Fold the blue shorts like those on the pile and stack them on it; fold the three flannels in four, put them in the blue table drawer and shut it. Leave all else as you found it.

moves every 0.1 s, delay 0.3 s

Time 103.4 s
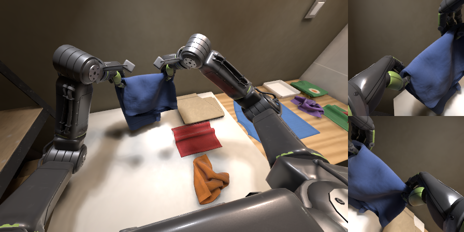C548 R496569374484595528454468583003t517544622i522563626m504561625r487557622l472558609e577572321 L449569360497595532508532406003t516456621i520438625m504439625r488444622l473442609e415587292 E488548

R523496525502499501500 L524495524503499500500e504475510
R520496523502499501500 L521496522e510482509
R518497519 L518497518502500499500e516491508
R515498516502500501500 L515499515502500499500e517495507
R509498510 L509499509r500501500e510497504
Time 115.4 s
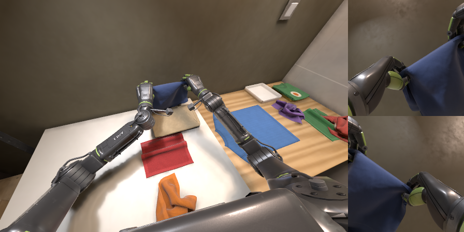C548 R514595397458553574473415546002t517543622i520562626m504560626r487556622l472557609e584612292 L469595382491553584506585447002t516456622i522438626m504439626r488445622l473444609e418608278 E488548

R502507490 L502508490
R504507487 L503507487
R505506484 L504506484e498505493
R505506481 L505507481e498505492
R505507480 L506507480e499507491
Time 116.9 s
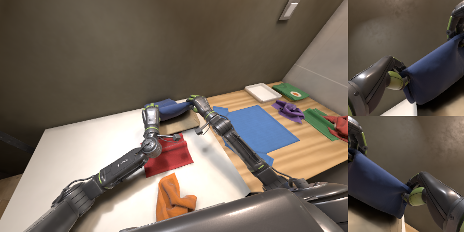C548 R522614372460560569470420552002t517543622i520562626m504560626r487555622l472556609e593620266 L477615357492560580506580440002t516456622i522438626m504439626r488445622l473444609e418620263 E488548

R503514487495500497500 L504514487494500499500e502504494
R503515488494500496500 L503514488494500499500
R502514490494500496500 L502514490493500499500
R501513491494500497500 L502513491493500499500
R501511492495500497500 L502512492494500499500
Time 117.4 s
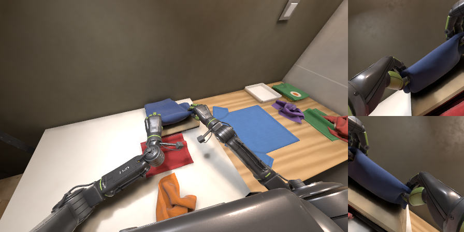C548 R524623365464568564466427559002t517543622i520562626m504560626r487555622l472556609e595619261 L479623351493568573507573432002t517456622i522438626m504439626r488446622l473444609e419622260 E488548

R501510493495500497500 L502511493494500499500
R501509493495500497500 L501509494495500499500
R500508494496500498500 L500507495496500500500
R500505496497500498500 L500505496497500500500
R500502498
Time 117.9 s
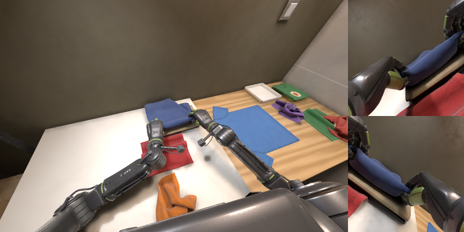C548 R526630361468576556462436566002t517543622i520562626m504560625r487555622l472556609e598618260 L480630346494577564508564424002t517456622i522438626m504439625r488446622l473444609e420623258 E488548

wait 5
R499499500
hold
hold
R500500498 L501501498499500500500
R502501497499500499500 L502501497498500499500
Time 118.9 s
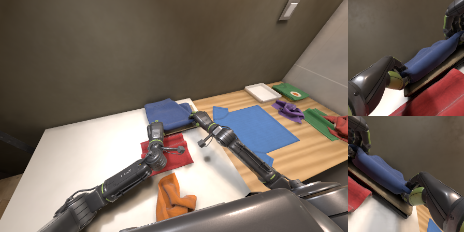C548 R526633360470579553461439569002t517543623i520562626m504560625r487555622l472556609e599617260 L481632345494579561508562422002t517456622i522438626m504440625r488446622l473444609e421624257 E488548

R503501497498500499500 L503501497498500499500
R502501497498500499500 L503501497498500500500
hold
hold
R500499499 L500500499
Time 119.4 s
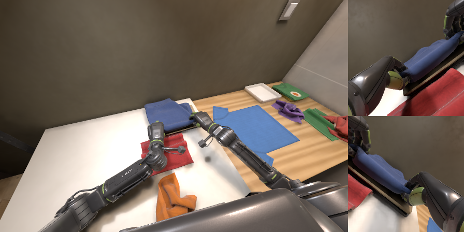C548 R527633359470580552460440569002t517543623i520562626m504560625r487555622l472556609e600616260 L481633345494580560509560421002t517456622i522438626m504440625r488446622l473444609e422624257 E488548

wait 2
R500499499499500500500t501516493i500486495m500493497r500500499l500501500 L500499499499500500500t501485493i498515495m500507497r500499499l500499500
R499499499499500499500t499500499i501495498m500499499r500505499l500506500 L499499499t499501500i499506498m500501499r500494500l500494500
R499498499499500499500t498490502i501500500m500503500r501507499l500506500 L499499499499500499500t499511502i499500499m500498500r500492500l500492500
Rt498487502i500502500m500504500r501508500l501507500 L499499499t499514502i500498499m500496500r500492500l500492500
R499498499t498485501i500507500m500507500r500507500l500508500 L499498499499500500500t499516501i500493499m500493500r500492500l500492500e498497504
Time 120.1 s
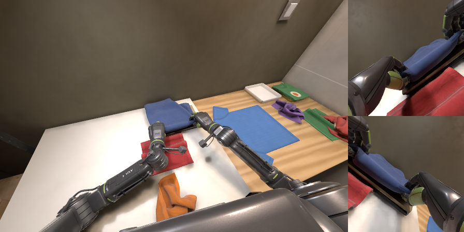C548 R527634359471581551459442570004t517542623i521561626m504560625r487557622l472558609e601616260 L482633344494581558508558419003t516458622i521438626m504440625r488444622l473442609e422624257 E488548

R499497499499500499500t499490500i500505500m500505500r500504500l500506500 L499497499i500494500m500495500r500495500
R499496499t500493500i500507500m500507500r500506500l500508500 L499497499499500500500t500507500i500492500m500493500r500493500l500493500
R499496499r500505500 L499496499t500504500m500494500r500494500l500494500
R499496498499500499500t501496500i500506500m500506500r500507500l500507500 L499495499498500500500t500504500i500495500m500494500r500494500l500494500
R500494497498500499500t500496500l500505500 L500494497497500499500t500505500i500495500m500495500r500494500l500494500
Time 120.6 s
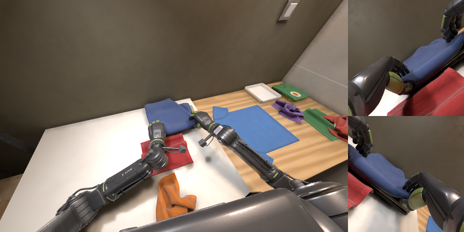C548 R527633359472582549459443571027t514525624i521567626m504567625r488567621l472568609e601615261 L482633344494582557509557418028t515476624i521432625m504433625r488433622l473431609e422624258 E488548

R501492495497500499500t500495500i500505500m500505500r500505500l500505500 L501492494497500499500m500496500
R502489492496500498500t500496500i500504500m500504500r500504500l500504500 L501490492497500500500t501505500i500495500m500495500r500495500l500495500
R503487490496500497500t500496500i500504500m500504500r500504500l500504500 L502487491496500500500
R503486490496500497500t500496500i500503500m500503500r500504500l500504500e511488505 L502486490495500499500t500503500m500497500r500497500l500497500
R503485490495500497500e511487508 L502485489494500499500
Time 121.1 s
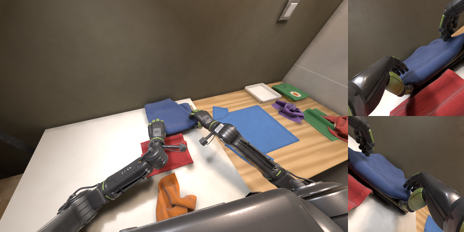C548 R528631357473585546458447574042t515518625i521575626m504575625r488576622l472578609e602613262 L482631342495585553509553416043t515482624i521424625m504424625r487424622l473422609e422623259 E488548

R503484490494501496500t500498500i500502500m500502500r500502500l500502500e510486511 L502484489493499499500t500502500i500498500m500498500r500498500l500498500
R504482491493501496500e509486513 L500483489492499499500m500499500
R505480491493501496500t500498500i500502500m500502500r500502500l500502500e509485513 L499481488492499499500t500502500i500498500m500498500r500498500
R506479490493501496500 L498480487492499499500m500499500l500499500
R506478490493501496500t500498500i500502500m500502500r500502500l500502500 L498478486492499499500t500502500i500498500m500498500r500498500l500498500
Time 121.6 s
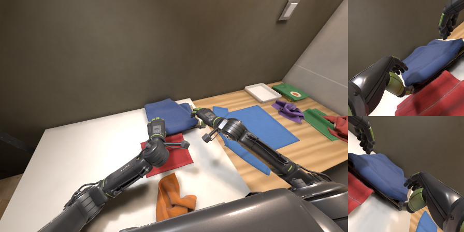C548 R530622351480591536456458579051t515514625i521580626m504580625r488580622l472583609e609606268 L484622336496591541511542410051t515486624i521420625m504420625r487419622l472417610e426623263 E488548

R507477489493501496500 L498477486492499499500m500499500
R507477489493501496500 L498477487492499499500
R504485493 L498485491
hold
hold
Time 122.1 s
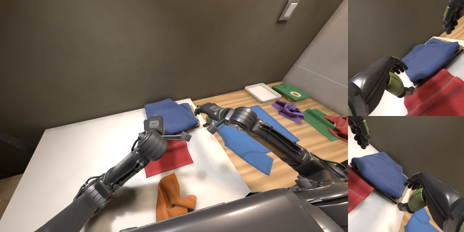C548 R535611346487596524455473585055t514512625i521582626m504582625r487583621l472585609e613597275 L483611329497596527513527405055t515488624i521418625m504418625r487417622l472415609e433620270 E488548

hold
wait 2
B496501501
B488502502
L499499497500500500500 B479504503
B470506504
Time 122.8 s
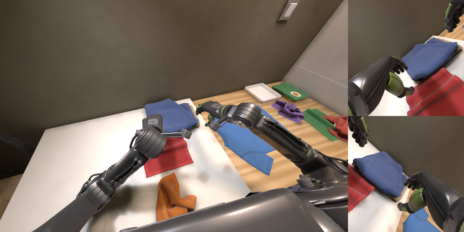C548 R535610345488597523455474585055t514512625i521582626m504582625r487583621l472585609e613596275 L483610328497596526513526404055t515488624i521418625m504418625r487417622l472415609e434620270 E488548

B462507505
B456508506
B450509507
B445511508
B440511509
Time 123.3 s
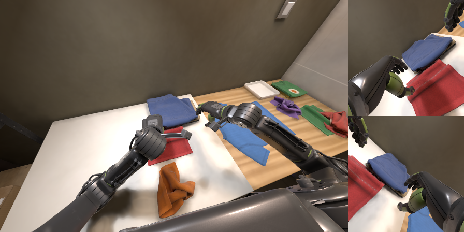C548 R535610344488596523455474585055t514512625i521582626m504582625r487583621l472585609e614596277 L483610327496597526513526404056t515488624i521418625m504418625r487417622l472415609e434620272 E488548

L499498498 B437512509
B434512510
B432512510
B432512510
B433513510
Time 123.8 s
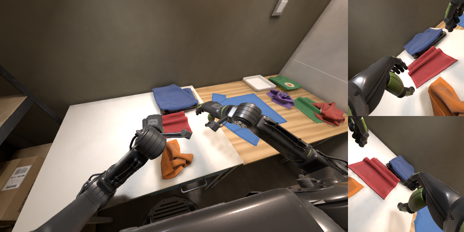C548 R535610345488597523455474585055t514512625i521582626m504582625r487583621l472585609e614596278 L483610327497597526513526404056t515488624i521418625m504418625r487417622l472415609e434620274 E488548

B435512509
B439512509
B442511508
B447510508
B453508507
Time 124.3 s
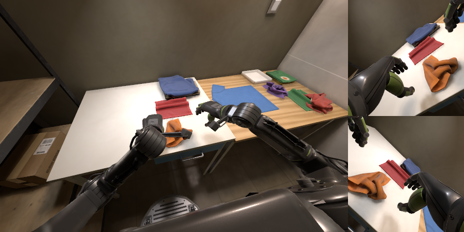C548 R535610345488596523455474585055t514512625i521582626m504582625r487583621l472585609e613596276 L483610328497596526513526404056t515488624i521418625m504418625r487417622l472415609e434620271 E488548

B461507506
R499500501 B468506505
B476505503
B484503502
B492502501
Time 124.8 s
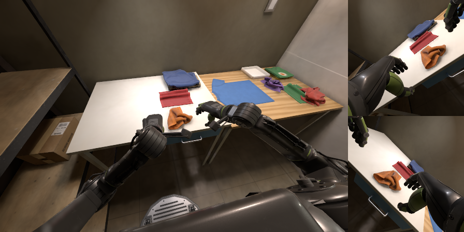C548 R535610345488596524455473585055t514512625i521582626m504582625r487583621l472585609e613596277 L483609328496596526513527404056t515488624i521418625m504418625r487417622l472415609e434620272 E488548

hold
hold
hold
hold
hold
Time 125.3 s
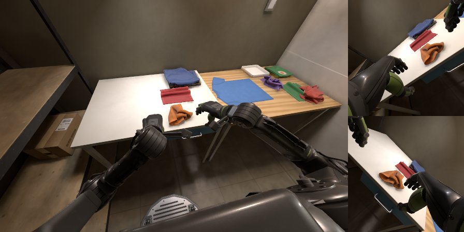C548 R535610345488596523455474585055t514512625i521582626m504582625r487583621l472585609e613596275 L483610328496597526513526404056t515488624i521418625m504418625r487417622l472415609e434620270 E488548

R499502496502501501500
R500506495503501501500t501500500m500499500r500499500l501499500
R500509493504502502500
R500511492506502502500t500502500i500499500l500498500
R500513492507503503500t500501500l500499500
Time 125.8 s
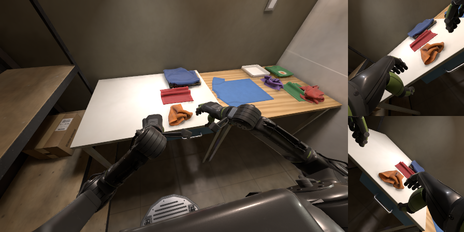C548 R535611344487596525456471585055t515512625i521582626m504582625r487583622l472585609e614597273 L483610328496597526513526404056t515488624i521418625m504418625r487417622l472415609e434620270 E488548

R499515491507503503500r500499500l500499500
R499517491508503503500t500505500i500497500m500498500
R499519492508503504500t500500499i500500499m500499500r500498500l500499500
R499521493509504504500t500504500i500497500m500498500
R499522493510504504500t500501500i500499500m500499500r500498500l500498500
